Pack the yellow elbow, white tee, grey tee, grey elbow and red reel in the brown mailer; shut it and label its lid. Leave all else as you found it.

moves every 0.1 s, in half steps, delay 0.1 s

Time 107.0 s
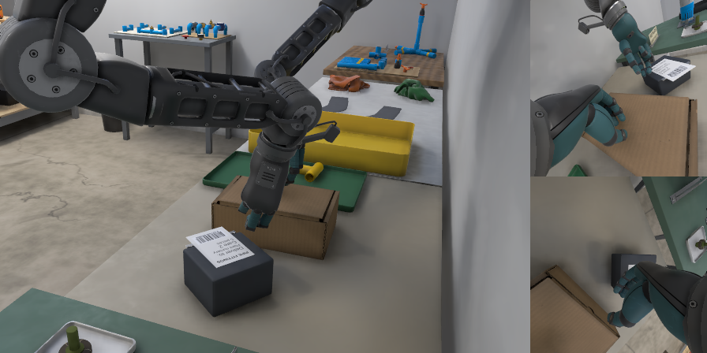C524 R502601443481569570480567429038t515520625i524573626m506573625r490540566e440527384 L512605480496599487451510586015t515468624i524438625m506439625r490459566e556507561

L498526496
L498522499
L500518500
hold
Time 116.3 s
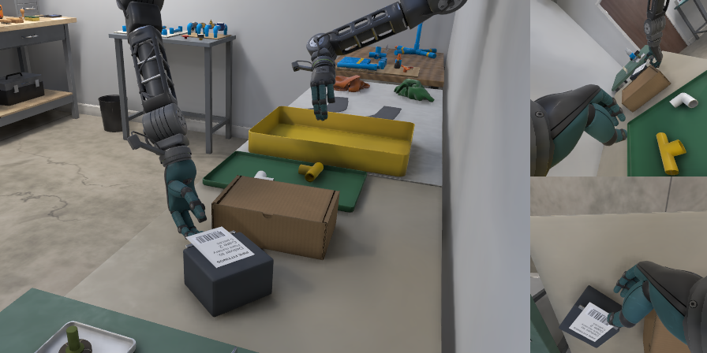C524 R471614448556526421485597522040t515519625i524574626m506574625r490540566e429516543 L542590554515591462518536592014t515468624i524438625m506439625r490459566e615509574

hold
R505496488498502500500t500506500i500494500m500495500
R511494475498504502500
R516494469t500506500i500494500m500495500
R519498471t500505500i500494500m500495500
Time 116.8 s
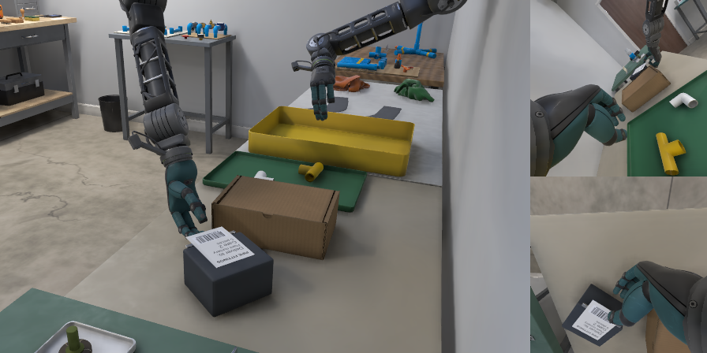C524 R472614446555526420485597521032t515523625i524570626m506570625r490540566e432517543 L541590554515591462518536592014t515468624i524438625m506439625r490459566e615509574

R519498471t500505500i500494500m500495500
R519500475t500505500i500494500m500495500e511514485
R511500485t500505500i500494500m500495500e501508488
Rt500505500i500494500m500495500e500502496
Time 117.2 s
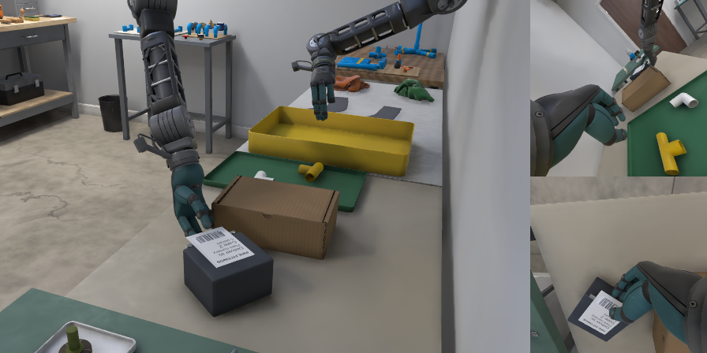C524 R476613440554526420485597521019t515529625i524562626m506565625r490540566e436520541 L542590554515591462518536592014t515468624i524438625m506439625r490459566e615509574

Rt500506500i500494500m500495500
Rt500506500i500494500m500495500
Rt500506500i500494500m500495500
R500500500t500506500m500495500
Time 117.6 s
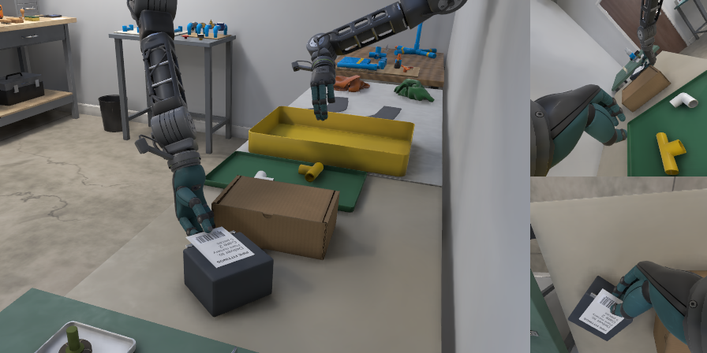C524 R476613439554526420485597521006t515536625i524555626m506558625r490540566e436520540 L542590554515591462518536592014t515468624i524438625m506439625r490459566e615509574

Rt500505499i499497499m500495500
Rt500503499i499497499m501500500
Rt500508497i498494498m500499498r500500499
Rt501513495i498492497m500496497r500500497
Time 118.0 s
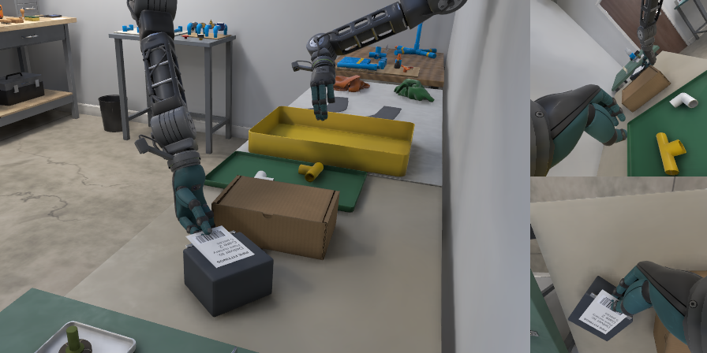C524 R476613439554526420485597521000t515540625i524552626m506553626r490540566e436520540 L542590554515591462518536592014t515468624i524438625m506439625r490459566e615509574

Rt501516494i497490496m499494497
Rt501515495r500500497
Rm500496498r500500497
R500500502
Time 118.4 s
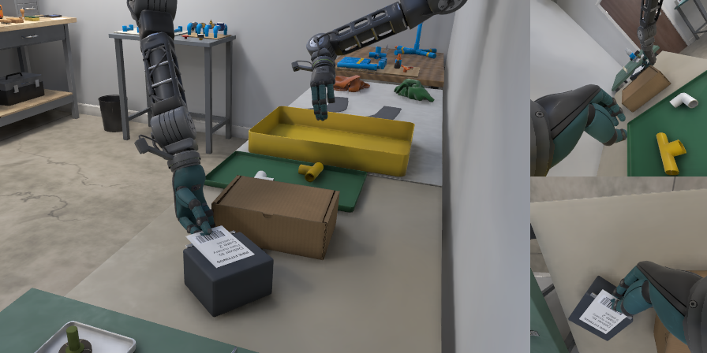C524 R476613439554526420485597521000t515541624i524552626m506553624r490540563e436520540 L542590554515591462518536592014t515468624i524438625m506439625r490459566e615509574

R498492506r500501497
R495482510502500502500
R493474512504500502500
R493470510504500502500r500501497
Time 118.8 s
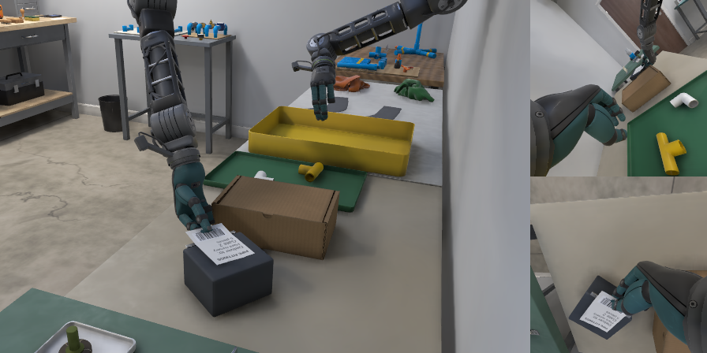C524 R476612440554527420484596522000t515542624i523551626m507554625r490541559e437519542 L542590554515591462518536592014t515468624i524438625m506439625r490459566e615509574

R492460508504500504500
R493450510506500506500
R494436508508500506500
R496430504508500504500
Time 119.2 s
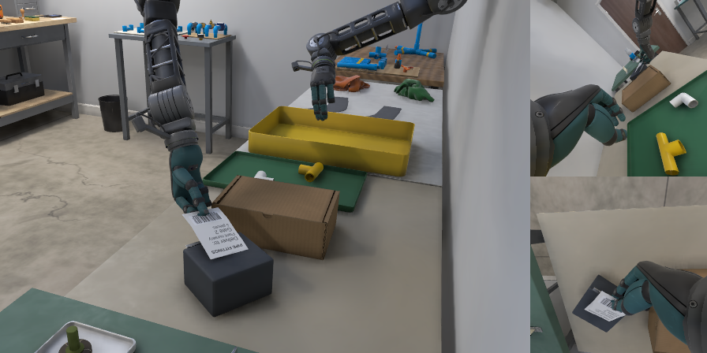C524 R474603443553531421482595526000t515542624i523551626m507554625r490542556e439516548 L542590554515591462518536592014t515468624i524438625m506439625r490459566e615509574

R498434502506500504500
R500444500504500504500e501484518
R500466500e497490510
R500488500
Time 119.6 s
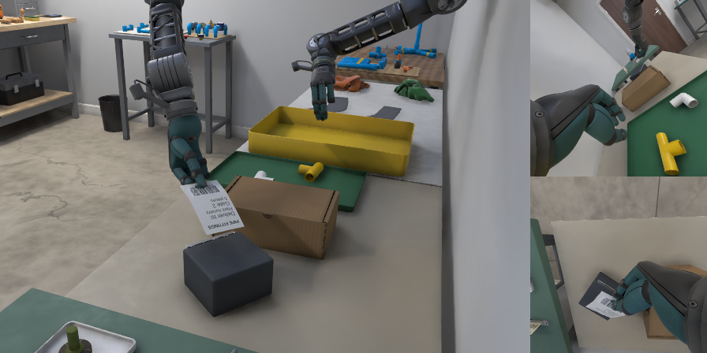C524 R474590444552537423478593530000t515542624i523551626m507554625r490542556e441512554 L542590554515591462518536592014t515468624i524438625m506439625r490459566e615509574

hold
hold
Ri498492497m499494497r500501500
hold
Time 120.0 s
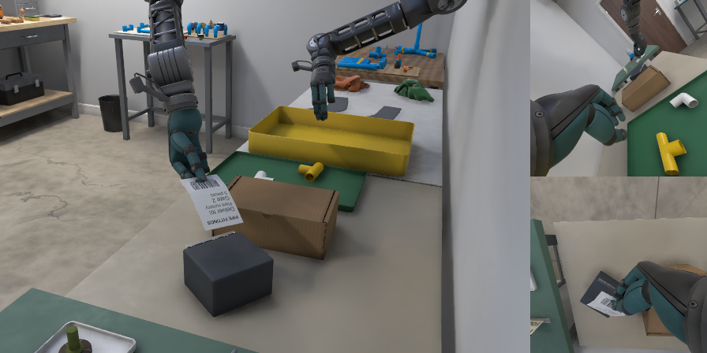C524 R474588444552537423478593531000t515542624i523551626m507554625r490542556e440511554 L542590554515591462518536592014t515468624i524438625m506439625r490459566e615509574

R500494496500494502500 L498500496t500495500i500505500m500504500
R498484490500486504500 L496500490
R493472482502476508500 L491500480500502498500m500504500
R491466478503468512500 L491502474502502496500t501492498i499504499m500503499r500500499
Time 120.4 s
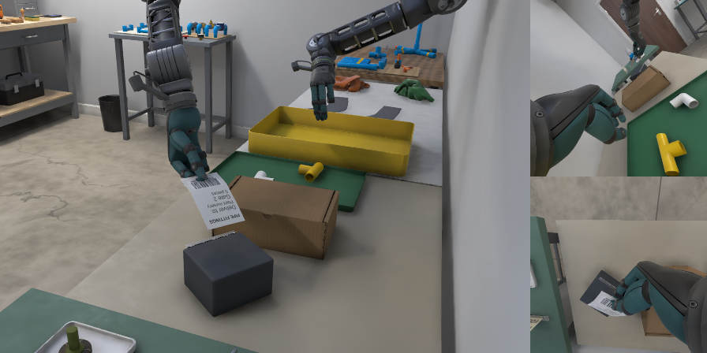C524 R474587443555538426476592529000t515542624i523551626m506554624r490543556e438511553 L541590553515591462518536592008t515464624i524442625m506442625r490459566e615509573

R491460474503464512500 L488502469t500500499i499500500m500499500r500501500
R493460472503462512500e427500444 L486500465502502496500t500493498i499504499m500503499r500500499
R493460470503462512500e429500437 L484500463502502496500t501488495i499506497m500506497r500500497
R495460470501462512500e437498437 L482500461502502496500t502484494i499508497m500508497
